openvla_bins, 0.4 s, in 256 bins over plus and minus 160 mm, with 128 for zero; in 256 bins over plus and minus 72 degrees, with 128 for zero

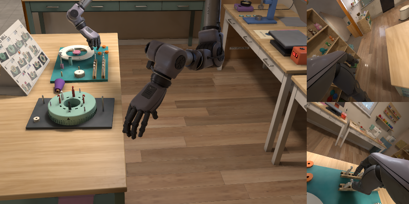R -352 -323 1986, 2 83 55, 95 16 -28, 7, tips 15 31 124, 22 62 126, 5 43 74, -11 40 66, -27 37 59. L -36 67 1028, -3 84 55, 72 -36 59, 96, tips 15 12 123, 26 -105 124, 5 -106 125, -16 -106 122, -40 -102 103. Base. Camera 947, 3 -84 -55

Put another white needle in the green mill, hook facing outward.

126 146 139 128 128 128 18 128 128 128 128 128 128 128 128 128 128 128 128 128 128 128 128 128 128 128 128 128 255 128 128 128 128 128 128 128 128 128 128 128 128 128 128 128 128 128 128
